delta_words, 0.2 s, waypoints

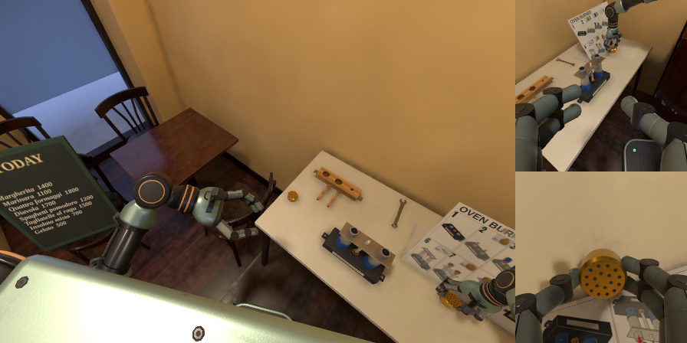R 650 822 77, 0 100 0, -51 0 86, 38, tips 0 -27 145, 12 28 146, -12 27 146. L -10 482 216, 88 46 -8, -14 11 -98, 42, tips 0 30 146, 12 -29 147, -12 -29 147. Base. Head 12 53. Camera 884, 0 80 60, 100 0 0

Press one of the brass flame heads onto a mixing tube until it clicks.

R left 14 up 56 away 9 tipaway 0 close 15t500528488i500476492m500477493 L right 0 tipaway 0 open 1t500500500i500500500m500500500 B500500500 E500500
